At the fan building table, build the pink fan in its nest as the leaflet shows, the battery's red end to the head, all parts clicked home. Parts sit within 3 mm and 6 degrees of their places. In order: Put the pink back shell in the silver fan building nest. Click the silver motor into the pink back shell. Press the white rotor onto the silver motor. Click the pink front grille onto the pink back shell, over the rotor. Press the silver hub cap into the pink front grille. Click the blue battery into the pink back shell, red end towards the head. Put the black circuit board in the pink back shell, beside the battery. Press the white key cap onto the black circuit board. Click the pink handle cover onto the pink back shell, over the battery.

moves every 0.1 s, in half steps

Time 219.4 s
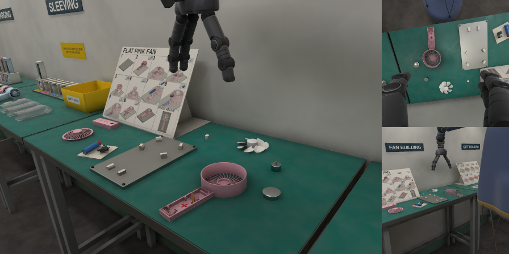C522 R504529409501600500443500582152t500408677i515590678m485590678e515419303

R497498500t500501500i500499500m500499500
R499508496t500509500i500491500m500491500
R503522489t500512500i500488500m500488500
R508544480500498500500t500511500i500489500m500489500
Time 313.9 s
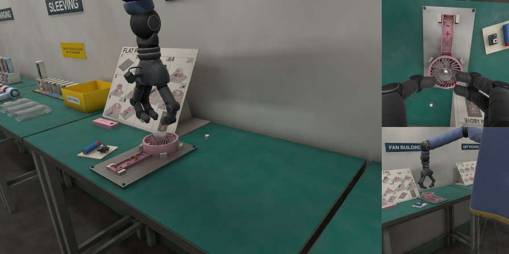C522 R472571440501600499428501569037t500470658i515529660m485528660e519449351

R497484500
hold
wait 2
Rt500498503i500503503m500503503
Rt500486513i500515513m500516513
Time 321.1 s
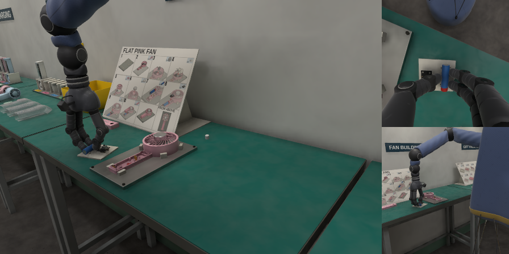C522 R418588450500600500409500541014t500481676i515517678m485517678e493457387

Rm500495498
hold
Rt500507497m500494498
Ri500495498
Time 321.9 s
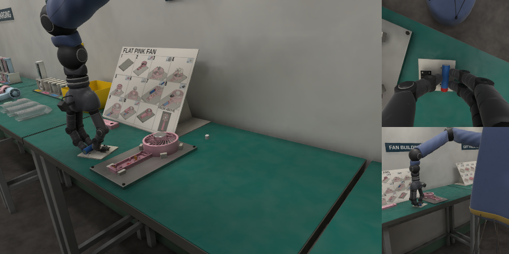C522 R418587450500600500409500541012t500482676i515517678m485517678e493457387

R510464487500502500500
R532462464500508500500
R555468444500514500500e556482437
R569474430499520501500e566486425
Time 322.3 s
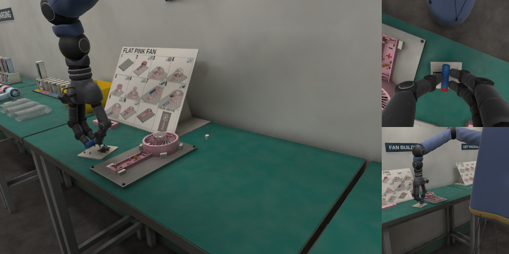C522 R425580443500600500411500545012t500482676i515517678m485517678e500452378

R574482424497524500500e571496419
R574488422497526500500e570502415
R573492423497526500500e566504413
R569494427497524500500e562508415
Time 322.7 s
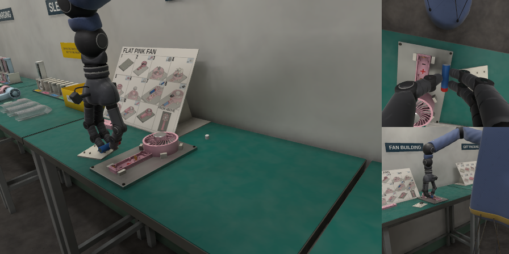C522 R441578427499600500421499561012t500482676i515517678m485517678e515451360

R555502442497516500500e548508432
R535510462497510500500
R518510481
R507506490
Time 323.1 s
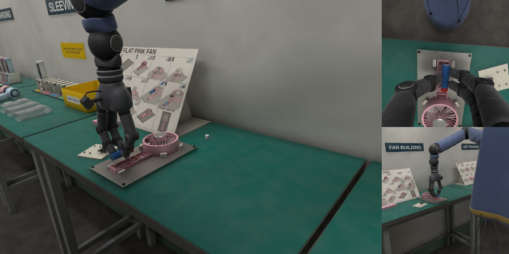C522 R450579418498600499426500567012t500482676i515517678m485517678e522453350

R501502496
hold
R499498499
hold
hold
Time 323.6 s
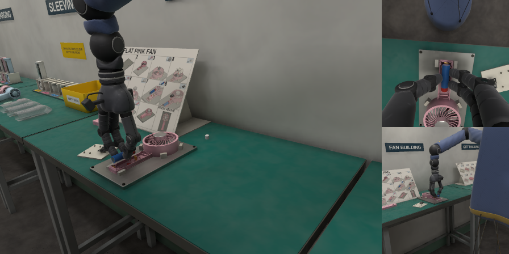C522 R451580417499600498426500567012t500482676i515517678m485517678e522453349

hold
R497504500
R497512500
R497514500501502499500
R499512499
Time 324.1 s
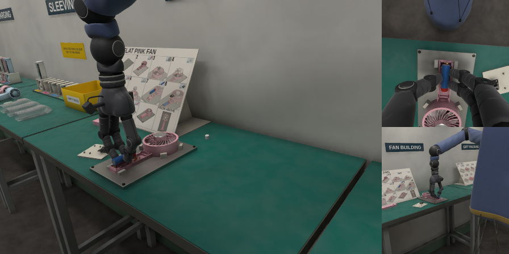C522 R450582417499600498426500567012t500482676i515517678m485517678e522455350

hold
hold
hold
R497498500t500504499i500497499m500497499
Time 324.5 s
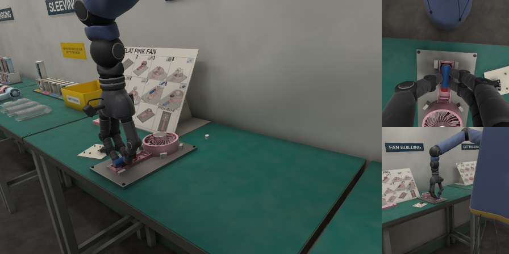C522 R451583417499600499427500568012t500482676i515517678m485517678e522456350

Rt500500501i500499500m500499500
Rt500499500i500502500m500502500
Rt500498499i500503500m500503500
Rt500498499i500503500
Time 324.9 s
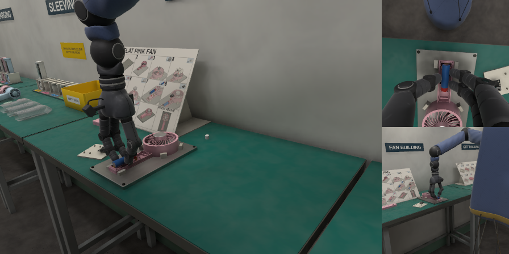C522 R451583417499600499427500568016t500480677i515518678m485518678e522456350

Rm500502500
hold
Rt500499500i500501500m500501500
R496494499m500501500
R496488499
R497484500t500504500i500495500m500495500
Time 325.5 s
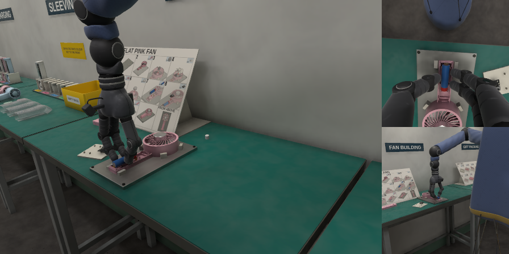C522 R450583417499600499427500568020t500478676i515521678m485521678e522455350

R497484500m500495500
R497486500t500504500i500495500
R499488499t500504500i500495500m500495500
R499494499t500504500i500495500m500495500
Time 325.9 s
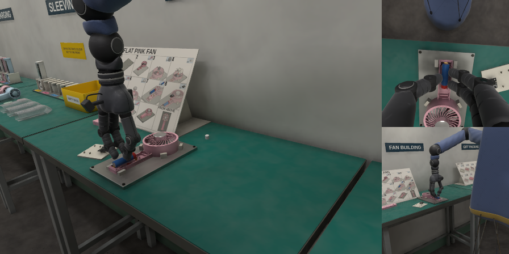C522 R450580417499600499427500568010t500483676i515515678m485516678e522454349

R497502500t500504500i500495500m500495500
R497508500t500504500i500495500m500495500
R497510500t500504500i500495500m500495500e501506501
R497510500t500504500i500499500m500499500e501506501
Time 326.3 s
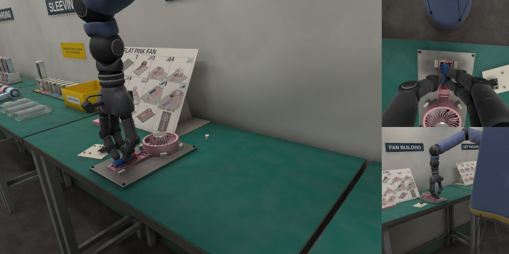C522 R450581417499600499427500568001t500487676i515510678m485511678e522454350

R499512499t500504498i500496498m500496498e503508500
R499512499
R499510499
Rt500503499
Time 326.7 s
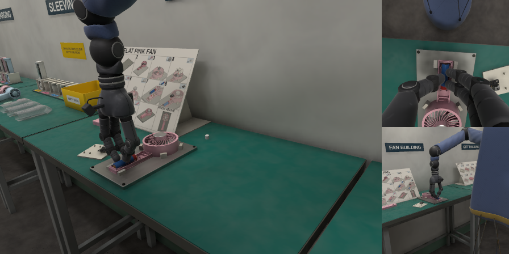C522 R450583418499600499427500568000t500488676i515510678m485510678e522455350

hold
hold
R499496499t500502499i500498499m500498499
R499488499t500500499i500501500m500499500
